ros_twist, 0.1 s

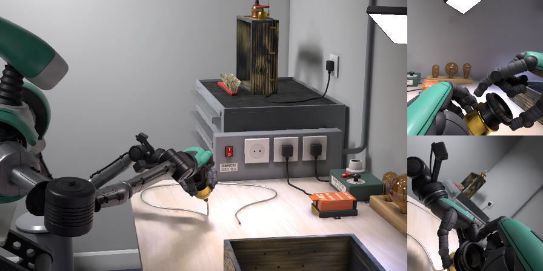R 560 -37 923, 33 52 -79, 28 75 60, 44, tips 15 7 124, 15 87 125, 7 43 74, -10 40 66, -22 40 59. L 573 -9 890, 27 -78 -57, -92 -4 -39, 40, tips 15 -19 125, 21 -73 125, 4 -75 125, -12 -68 122, -28 -70 109. Camera 309 -1719 1455, 15 96 -24, 99 -16 0

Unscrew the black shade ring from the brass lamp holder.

right_twist: {linear: {x: 0.004, y: 0.003, z: 0.002}, angular: {x: 0.15, y: 0.22, z: -0.42}}
right_gripper: {position: 0.043}
right_thumb: {thumb_x: 0.000, thumb_y: 0.000, thumb_z: 0.000}
right_index: {index_x: 0.000, index_y: 0.000, index_z: 0.000}
right_middle: {middle_x: 0.000, middle_y: 0.000, middle_z: 0.000}
right_ring: {ring_x: 0.000, ring_y: 0.000, ring_z: 0.000}
right_little: {little_x: 0.000, little_y: 0.000, little_z: 0.000}
left_twist: {linear: {x: 0.000, y: 0.000, z: 0.000}, angular: {x: 0.00, y: 0.00, z: 0.00}}
left_gripper: {position: 0.025}
left_thumb: {thumb_x: 0.000, thumb_y: 0.000, thumb_z: 0.000}
left_index: {index_x: 0.000, index_y: 0.000, index_z: 0.000}
left_middle: {middle_x: 0.000, middle_y: 0.000, middle_z: 0.000}
left_ring: {ring_x: 0.000, ring_y: 0.000, ring_z: 0.000}
left_little: {little_x: 0.000, little_y: 0.000, little_z: 0.000}
